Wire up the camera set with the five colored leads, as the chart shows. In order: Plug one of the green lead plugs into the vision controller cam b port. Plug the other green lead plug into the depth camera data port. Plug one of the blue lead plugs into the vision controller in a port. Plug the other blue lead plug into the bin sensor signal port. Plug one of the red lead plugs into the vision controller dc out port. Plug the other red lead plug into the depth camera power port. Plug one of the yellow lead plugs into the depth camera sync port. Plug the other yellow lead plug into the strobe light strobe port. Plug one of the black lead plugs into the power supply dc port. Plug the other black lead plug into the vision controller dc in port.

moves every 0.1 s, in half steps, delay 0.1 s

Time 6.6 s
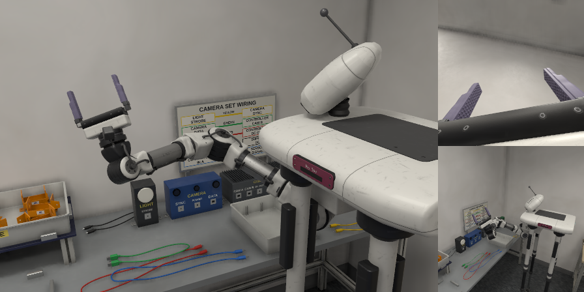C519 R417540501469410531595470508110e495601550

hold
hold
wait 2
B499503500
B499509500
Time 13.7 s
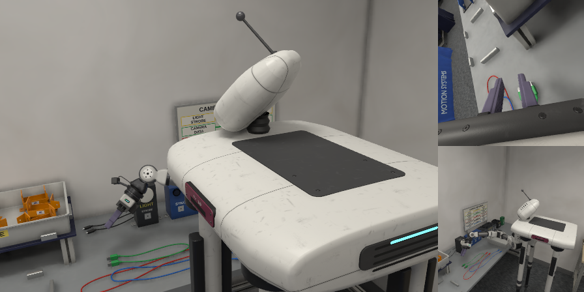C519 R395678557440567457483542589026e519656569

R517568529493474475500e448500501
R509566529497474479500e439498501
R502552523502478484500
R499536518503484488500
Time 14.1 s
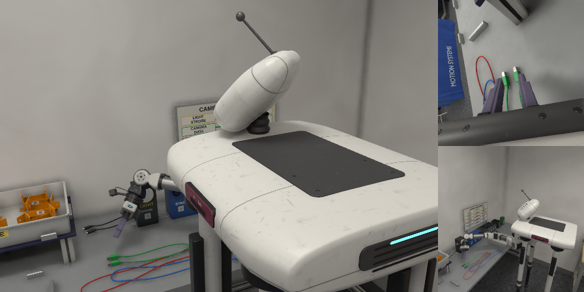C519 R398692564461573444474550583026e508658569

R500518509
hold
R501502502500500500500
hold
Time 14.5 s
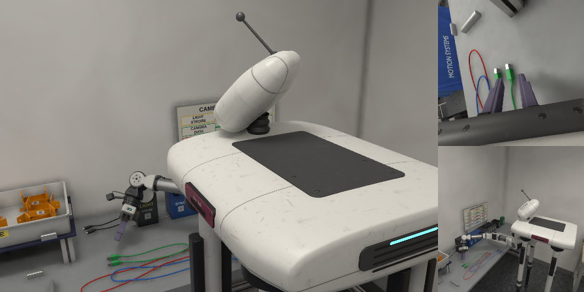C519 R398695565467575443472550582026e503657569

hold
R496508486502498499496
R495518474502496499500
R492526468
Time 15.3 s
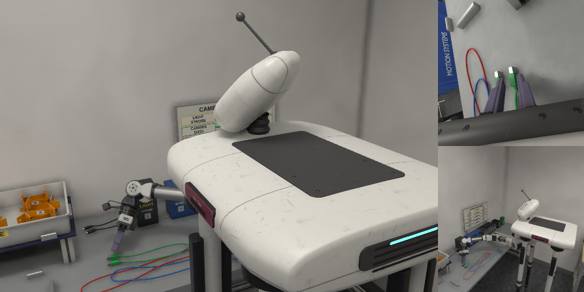C519 R397702558469575442470550581022e502661568

R498518495
R497510497
hold
R500500500
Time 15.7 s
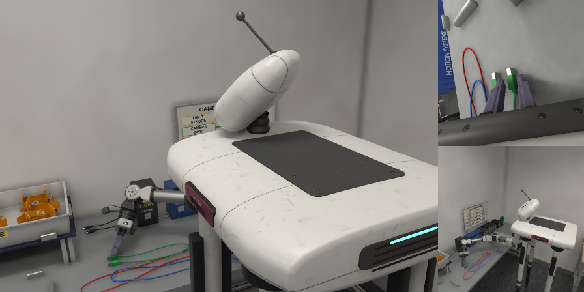C519 R396705557469575442469550581022e502662567

R500500500500500500496
R500500500
hold
hold
R500500500500500500496
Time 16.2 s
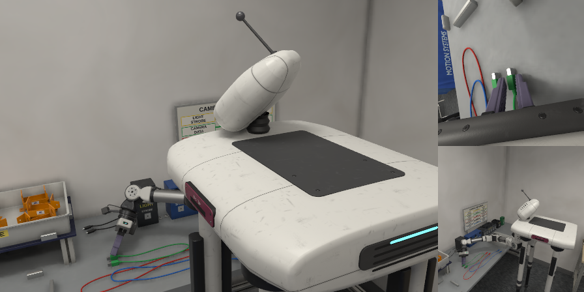C519 R396705557469575442469550581018e501662567

hold
R500500500500500500496
hold
R500500500500500500496
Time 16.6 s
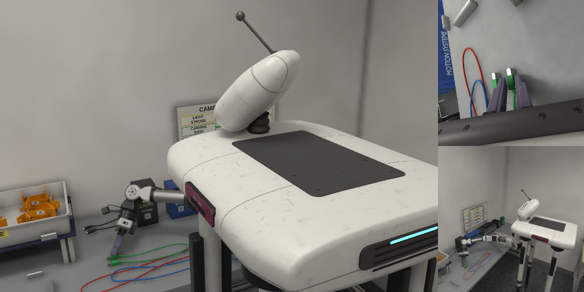C519 R396705557469575442469550581015e501662567

hold
hold
R500488500500500500505
R500476500
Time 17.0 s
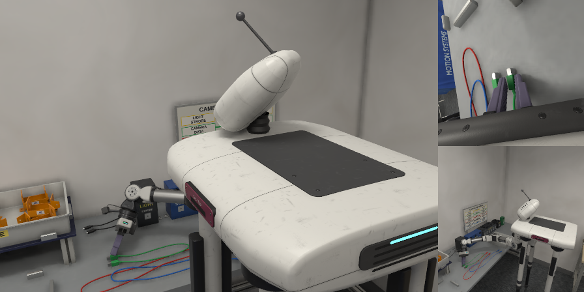C519 R396705557469575442469550581015e501662567

R500472500
R500474500
R500482500
hold
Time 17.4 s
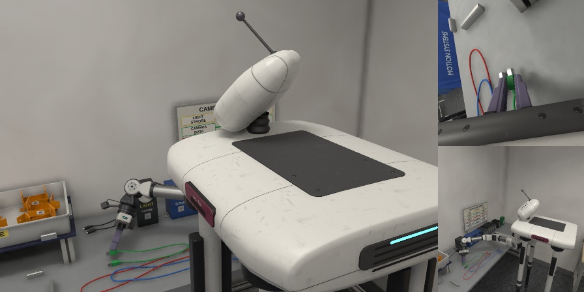C519 R396699557469575442469550581014e502660568

hold
hold
R501478502503502501500
R502454504507506501500e512470508
R514438511512512503500e540456511
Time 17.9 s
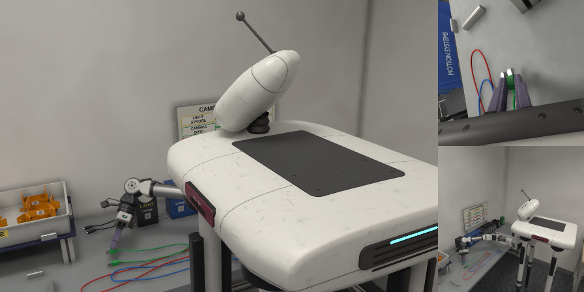C519 R396697557469576443470549582014e502659568

R529436520518518507500
R541454528525522507500
R549476531527524506500
R553492531527524506500
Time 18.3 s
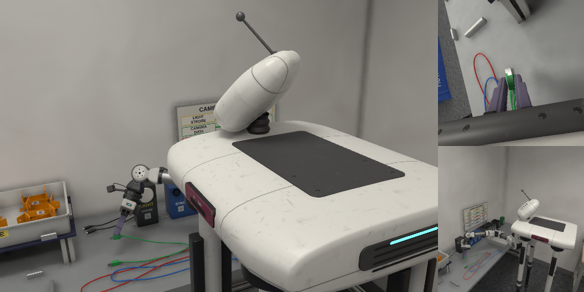C519 R400686560461580455477539589014e514650570

R555498535526524504500e584472491
R557500534527524501500
R557500534529522500500
R557500534529524500500
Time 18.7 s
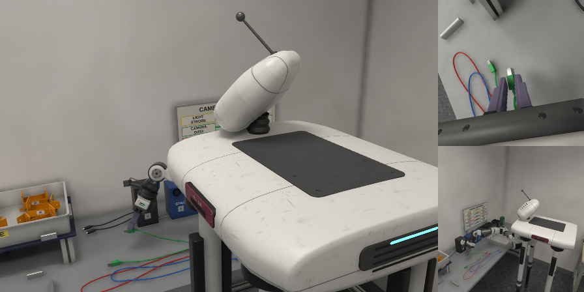C519 R413684568452586484496517599014e531645569

R559500535528524499500e562468481
R558500533527524497500e553462481
R558498533528524494500
R559500535528524494500
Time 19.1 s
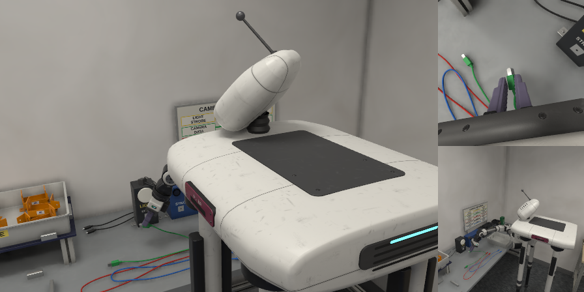C519 R426684575451587511514495599014e544638565

R560498537527524492500
R558498538527524492500e526472484
R556498537526524490500e518472487
R556498538526526489500e517474490
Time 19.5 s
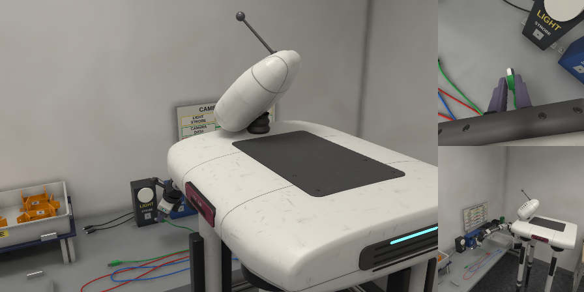C519 R439684583460584537530474592014e552632561

R555498541526526489500e506474493
R554498544525524487500e500474496
R552498543524524485500
R551496545524524485500
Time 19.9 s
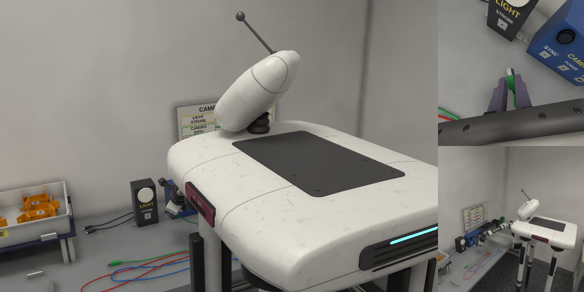C519 R449684591473578556542457580014e554627559

R549496546523524483500
R546496550522526481500e478480510
R542496551522526481500e468480512
R540496555522524479500e464486514
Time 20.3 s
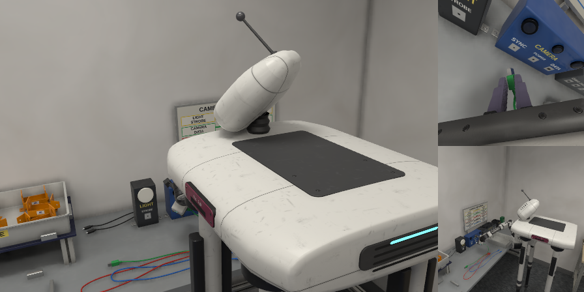C519 R461683603496567574549437560014e551623560

R538496555520524480500e461490515
R536496556519524478500e457494517
R536498556518524477500e453496517
R535500554516524477500e455504516
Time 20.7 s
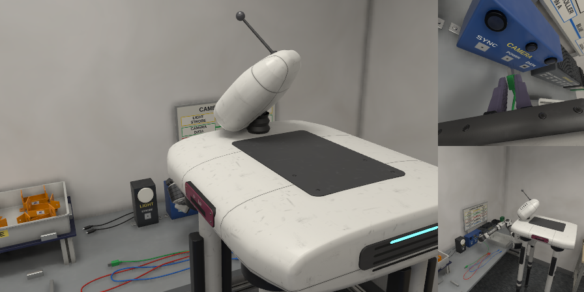C519 R469682615520554582548422540014e543621563

R536502552516524477500e455508516
R537510545514524476500e455514516
R536514537512522477500e458518514
R531516526510518483500e467516510
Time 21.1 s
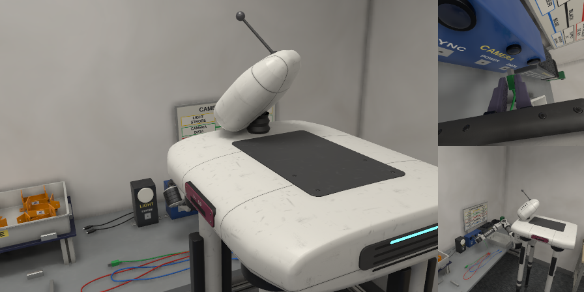C519 R477683626543539582539411522014e533622567

R522514514508512488500e479516507
R511508506503506492500e491512504
Re496504502
hold
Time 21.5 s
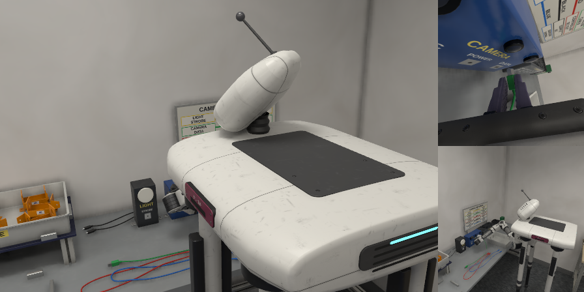C519 R482685630554530579531406514014e528626568

hold
R507514506501502502500
R514528511499502503500
R519538513498502501500
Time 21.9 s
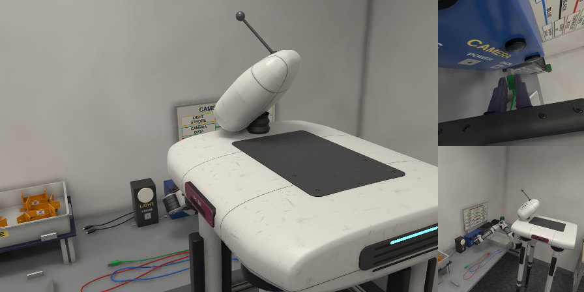C519 R483687631555530578532406513014e528627568

R520538515498502501500
R517536514499502503500e503516501
R515534515499502503500
R508522514
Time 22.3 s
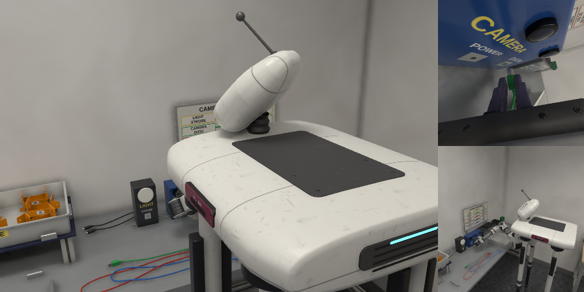C519 R487695634556531577533407514014e530631569

R501510513
R499504507498500501500
R499502503498500501505
hold
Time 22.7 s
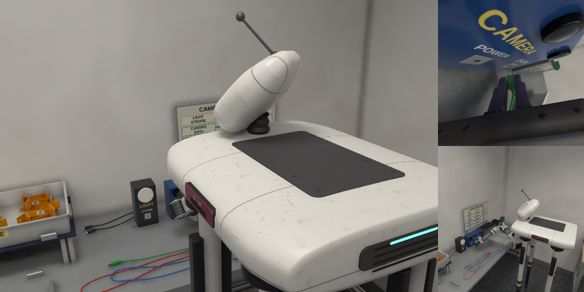C519 R487698636556532576534407515013e529633569

hold
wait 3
R503492492499500503500
R506484484496500506500
R503478483492500517500
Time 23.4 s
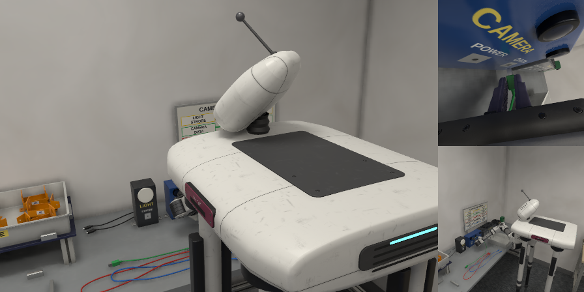C519 R488697635555534576535408515013e530633569

R501476487489500525500
R499484487487500530500e545482484
R497496484484500533500
R494504481485498535500
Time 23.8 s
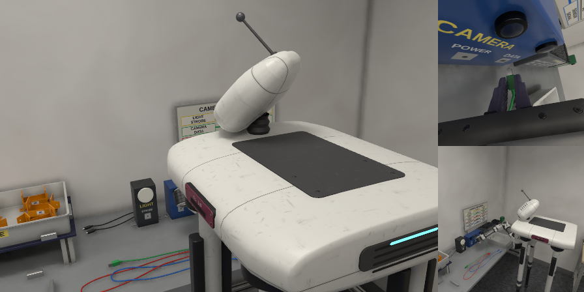C519 R488693632547550573552418523013e539629566

R494506481485498535500
R496506480482498534500
R496506480482498534500e551512477
R496506480482500534500e547512477
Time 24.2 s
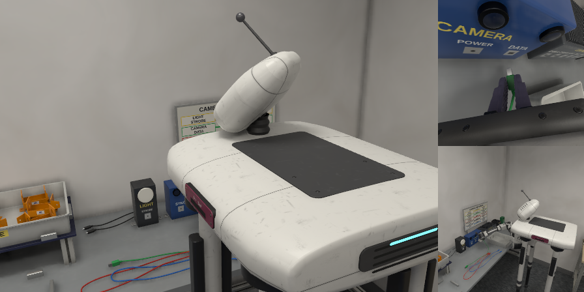C519 R487694628533567566568434532013e550631562

R495508478482500534500
R493510479484498533500
R493510479484498533500
R495510478482498534500
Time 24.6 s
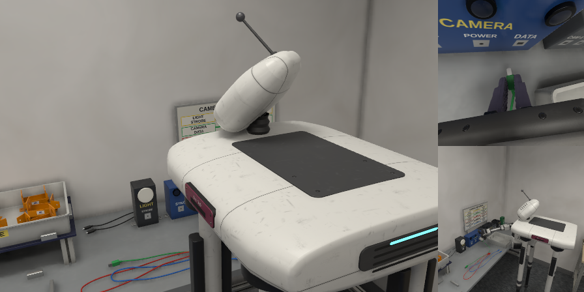C519 R486695623514581557582458539013e560635557

R495510478482498534500
R493514479482498534500e537534470
R493516479482498532500
R495518483486498528500
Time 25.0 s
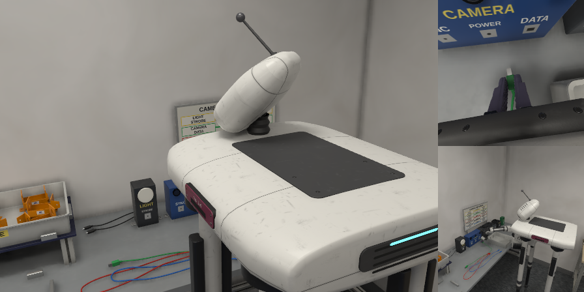C519 R484698618489589544589489545013e569643551

R496522486490500522500
R498526490493500514500
R499528494496500506513
R499518498
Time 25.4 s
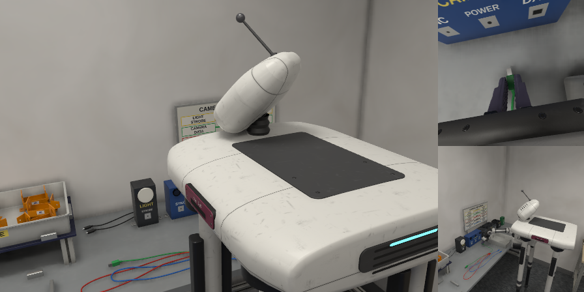C519 R483703615476589538589505545013e574651546

R500506500
hold
hold
hold
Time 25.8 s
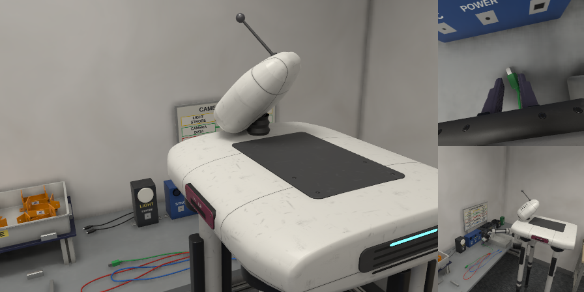C519 R483705615476589538589505545026e574652546

hold
hold
R483500492
R465500485
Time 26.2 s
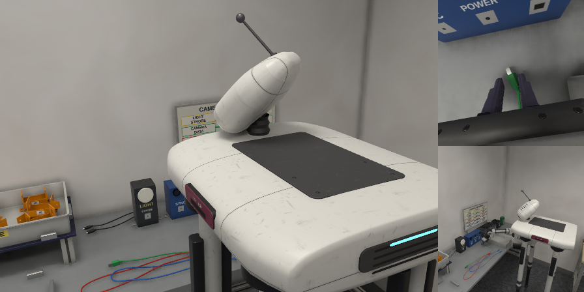C519 R483705615476589538589505545026e574652546

R455500483e477494521
R458498484498498501500
R471482489498498505500
R489470496496496511500
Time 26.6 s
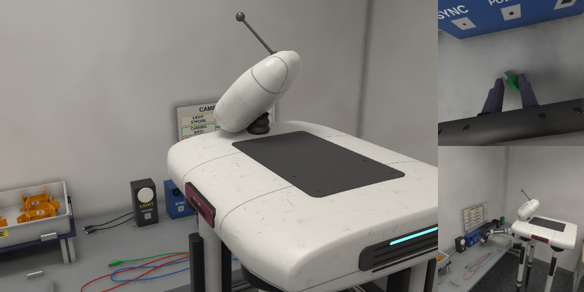C519 R474704612475590537589506546026e570652549

R503474503493492518500
R511484510488488527500
R516490512488486532500
R518492512486486532500
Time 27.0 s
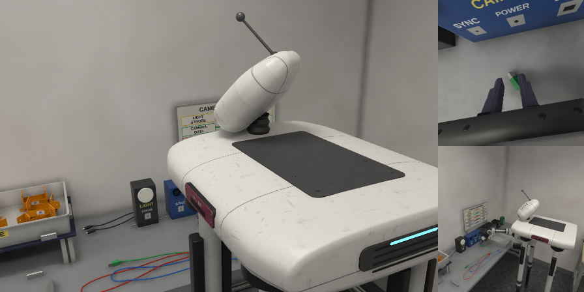C519 R475699613459587529583522551026e573655546

R516492511485488531500
R516494511486488528500e503534483
R512494508488490523500
R509494505491494515500
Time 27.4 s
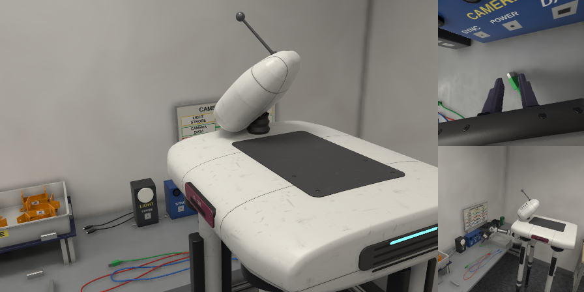C519 R479697615439578515571545554026e575664541

R503498503497496508500
R503500501499498503500
R500500500
hold
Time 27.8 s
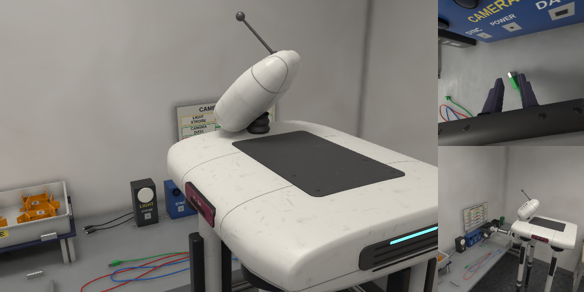C519 R479697615434575511567550555026e575667540

hold
hold
hold
R498504496502494495496
R498508495507486490500
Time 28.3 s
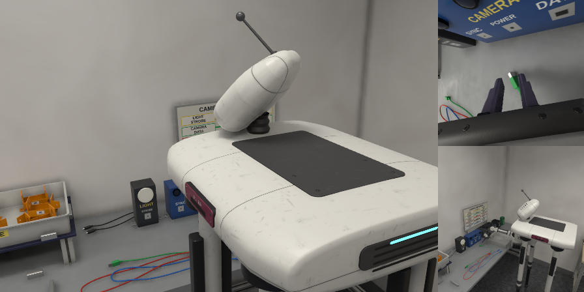C519 R479697615435575511567550555026e575667540

R495510494510480489500
R494512492511474486500
R496514491515472485500
R494514492515472485500e491484515
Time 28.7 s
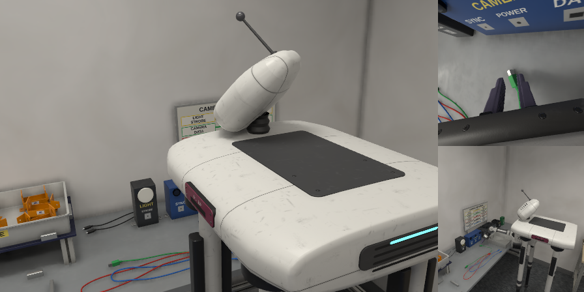C519 R478699614439579508562541567022e573665542

R494514492512476488500e494486511
R493516494509482491500
R492520497506490495500
R493522499
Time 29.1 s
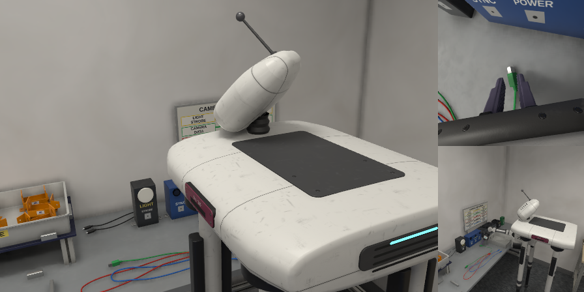C519 R477702612446584505552529581022e572663545

R496514500
hold
R500500500
R500500500500500500496
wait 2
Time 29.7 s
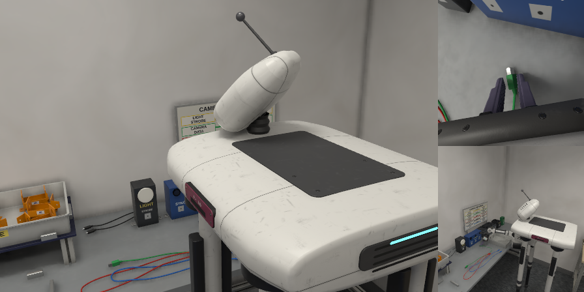C519 R476705612446584506551527582022e571664545

hold
R500500500500500500496
hold
R500500500500500500496
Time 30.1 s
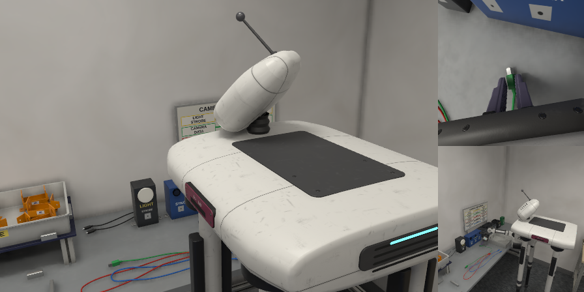C519 R476705612446584506551527582016e571664545

hold
R500502500500500500496
hold
R500502500500500500505
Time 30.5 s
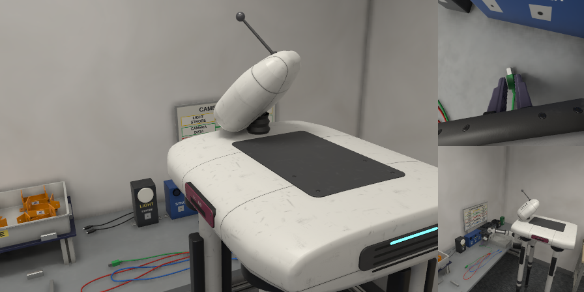C519 R476705612446584506551527582015e571664545

hold
hold
R500488500
R500476500
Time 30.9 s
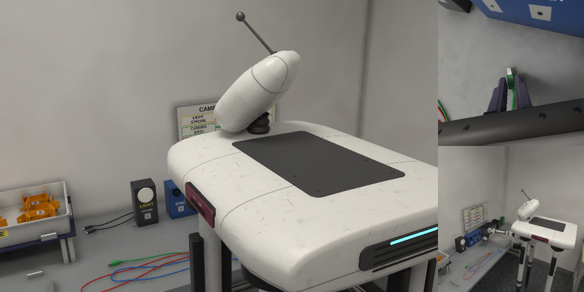C519 R476705612446584506551527582014e571664545

R500470500
R500474500
R500484500
R500494500
